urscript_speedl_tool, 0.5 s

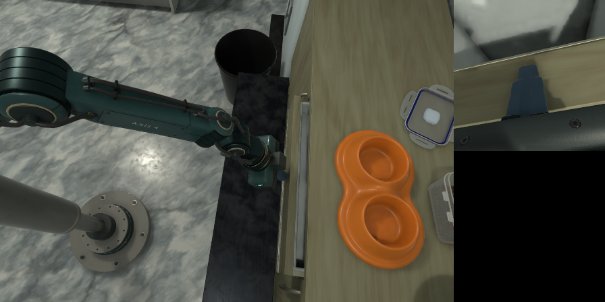R 125 655 197, 53 84 -7, 14 0 99, 0. Camera 685, -1 93 37, 100 2 0

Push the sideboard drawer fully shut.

speedl(in_tool([-0.052, 0.001, 0.034, 0.00, 0.00, 0.00]), a=5)
rq_move(255)
